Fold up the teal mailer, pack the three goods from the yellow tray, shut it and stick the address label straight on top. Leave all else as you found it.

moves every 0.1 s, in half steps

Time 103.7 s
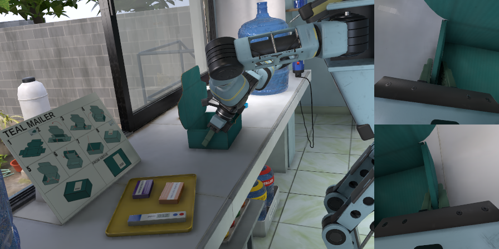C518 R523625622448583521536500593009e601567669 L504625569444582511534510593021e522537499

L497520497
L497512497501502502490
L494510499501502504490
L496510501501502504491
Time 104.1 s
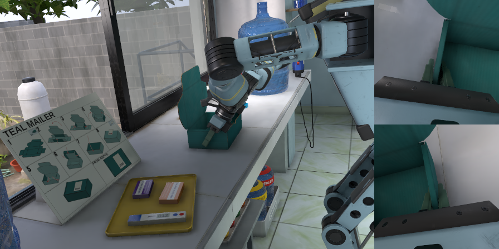C518 R523625622448583521536500593009e601568669 L504625568445583511534510593014e522537498

L496510501501502504493
hold
hold
L496516501494500507497
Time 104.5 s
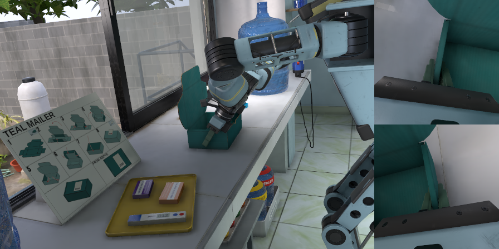C518 R523625622448583521536500593009e601568669 L504625568446583514535507593012e522537497

L496520501
L496524501494500507508
L496528501
L496528501497500505508
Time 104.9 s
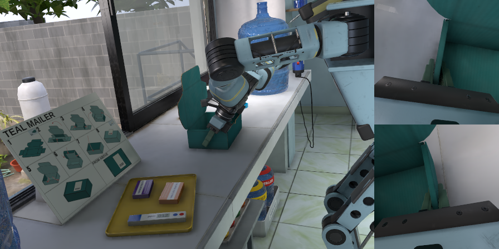C518 R523625622448583521536500593009e601567669 L504625568445583513535509593014e522537498

L496528501497498505490
L498528501499500504497
L498528501499500504508
hold
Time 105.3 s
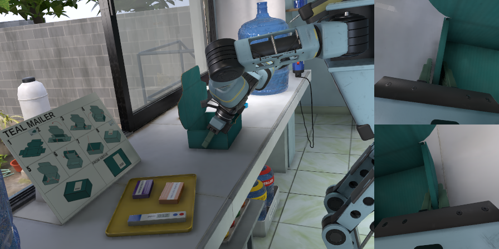C518 R523625622448583521536500593009e601568669 L504626568446583513535509593022e522538498

L496528501
hold
hold
R498512501500502502510 L496526501499498506512
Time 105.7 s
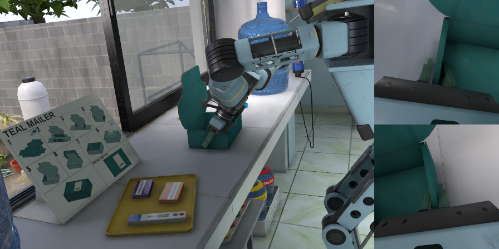C518 R523625622448583521536500593009e601568669 L504626568446583512536509593022e522538498

hold
L495526503500498508500
hold
R498512501501500502515 L498502501503498505500e501500504
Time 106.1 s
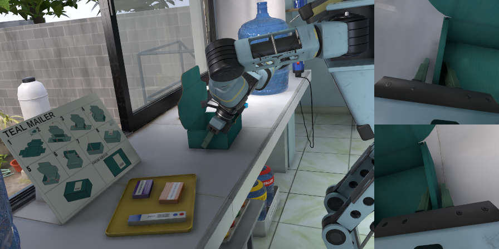C518 R523625622448583521537500593026e601568669 L504626568446583513536509593034e522538498

L498460501505498503500e499472485
R498488501502500500500 L500418500506496493500e499446469
R495446503505498497500 L507398498502496476500e502426466
R496410501501496488500 L507412481496504466503
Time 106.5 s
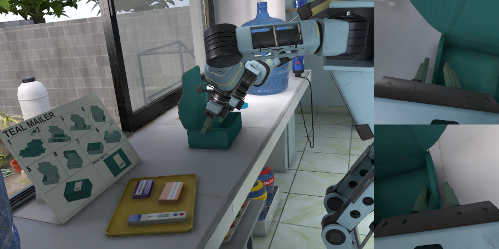C518 R523620622449583522536498593034e600565670 L504612568453587513534504594034e522527493

R504402499492498475500e477438511 L499438461492516467500
R521416507485498470500 L487468435488530472506
R537430525486500474500 L475488416490542483500
R555446546492500484500 L469502406490548489506e525496413
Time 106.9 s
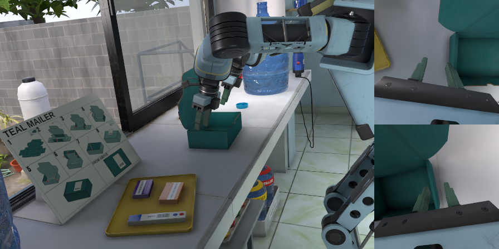C518 R528600626466593513534500594034e599553675 L501603552475596514558504582049e525520477

R566460559496500493500 L470508402487550493500e527498422
R570466568 L468506402487550493506e530498427
R570468568 L469508400487550493500e532514429
R553476552 L467508399489550493506e533524434
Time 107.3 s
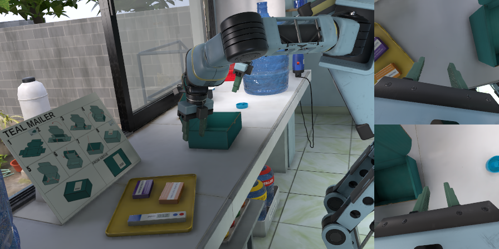C518 R543592640467594512534500594034e614548687 L493604530484598513584506554061e532520460

R525490525 L467510397487548493500
L465508399487550493506
L464508401487550493500
R500502500 L467508399489550493505
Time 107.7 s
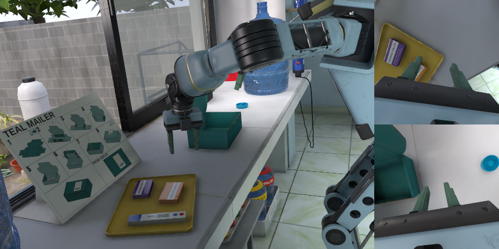C518 R545591641468594512534500594034e618547689 L486606511492599509597505524067e537524450

L467506399489550493500
L467506397487550493506e509504488
L465506399487550493500e503498497
L472506421491538496500
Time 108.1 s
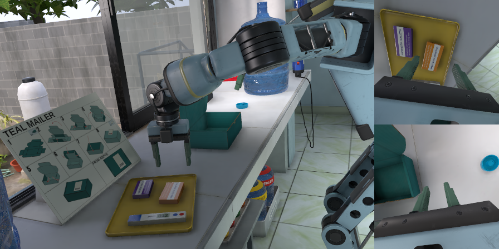C518 R545591641468594512534500594034e618547689 L478607486500600501599500483078e539525447

L487502462494518499500
hold
hold
hold
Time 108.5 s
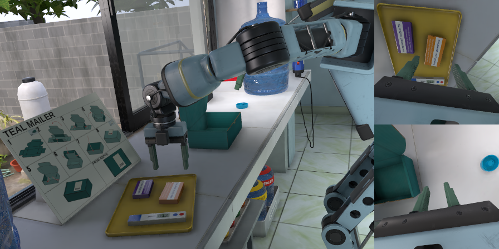C518 R545591641468594512534500594034e618547689 L477607484500600500598500479078e539526447

hold
hold
L502502500
hold
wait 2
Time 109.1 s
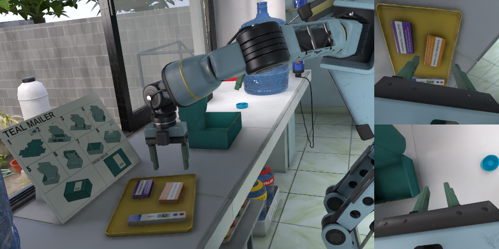C518 R545591641468594512534500594034e618547689 L477607484500600500598500479078e540526447

L496536499500498500496
L491568496500494500500
R500502500 L491574496500494500500
L492562498502496500500
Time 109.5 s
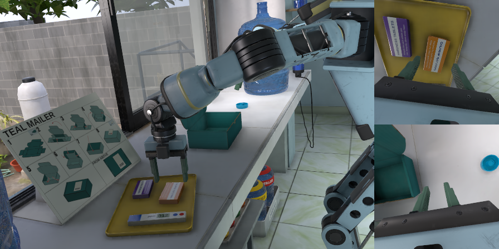C518 R545591641468594512534500594034e618547689 L476618484500600500598499482074e537530450

L498552500
L500542502
L500524500
hold
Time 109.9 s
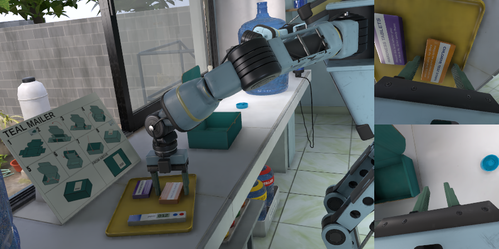C518 R545591641468594512534500594034e618547689 L475628484501600501599500483074e535535452

hold
L500500500500500500496
hold
L500500500500500500496
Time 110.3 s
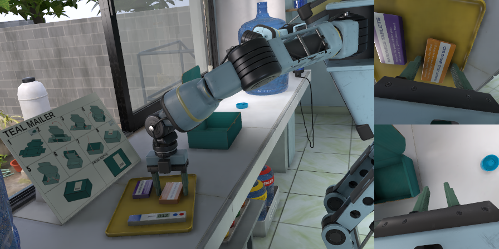C518 R545591641468594512534500594034e618547689 L475628483500600501599500483070e536535452

hold
L500500500500500500496
hold
L500500500500500500496
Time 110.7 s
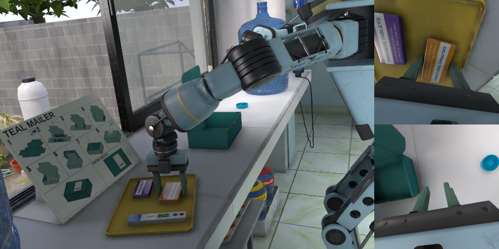C518 R545591641468594512534500594034e618547689 L475628483500600501599500483062e536535452

hold
L500500500500500500496
hold
L500500500500500500496
hold
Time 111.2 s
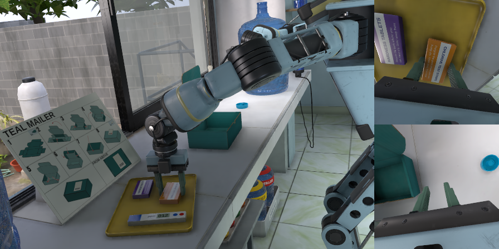C518 R545591641468594512534500594034e618547689 L475627483500600501599500483054e536535452

hold
L500500500500500500506
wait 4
L500468502e503478495
L501436504500498500500
L506428516500490500500
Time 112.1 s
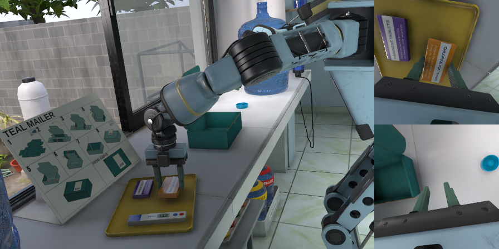C518 R545591641468594512534500594034e618547689 L475620484500600501599500483053e536531451

L515442530498482500500
L520454552498474500500
L527466568500464500500
L533476584500456500500e487478521
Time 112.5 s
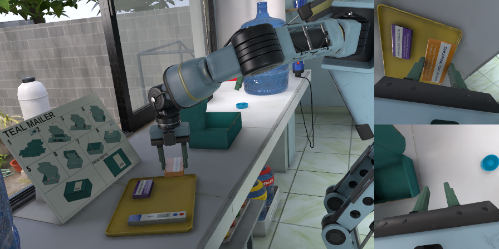C518 R545591641468594512534500594034e618547689 L480610494500600500600500503053e537527450

L537482595500450500500e480478532
L539486600500448500500e476484539
L540488598500446498500e475488543
L539486600502446500500e473486551
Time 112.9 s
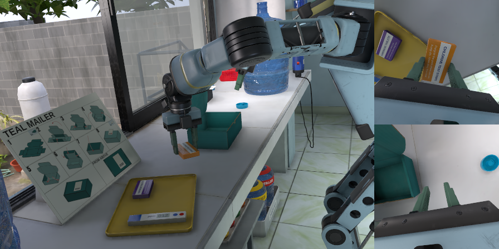C518 R545591641468594512534500594034e618547689 L488607515500600500591500541053e532522458

L540488598500446500500e475486554
L539484600500448500500e475484560
L539488600500448500500e476486566
L538488600502450500500e476490572
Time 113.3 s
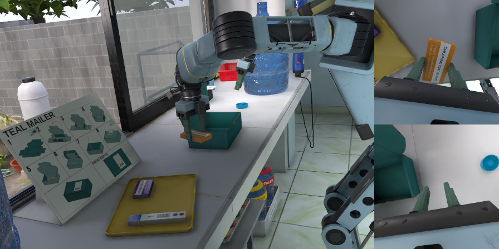C518 R545591641468594512534500594034e618547689 L498604537500600500569500573053e527519472

L538492598502454500500e480492573
L536492599500462500500e483494580
L533494603500468500500e487492589
L533504601500474500500
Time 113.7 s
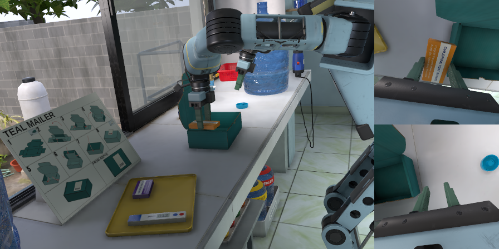C518 R545591641468594512534500594034e618547689 L505602556500600500547500588053e523518490

L530502604501482502500
L529506602502488500500
L527508601e506512596
L526510603500498500500e513510598
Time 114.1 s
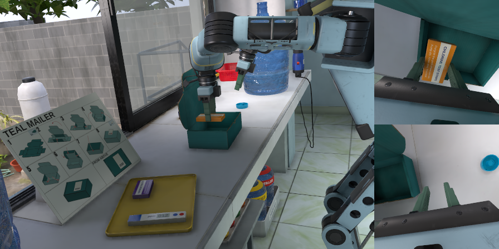C518 R545591641468594512534500594034e618547689 L513604581501600500535500594053e523520510

L526512603
L526510605
L524510596
L514506559
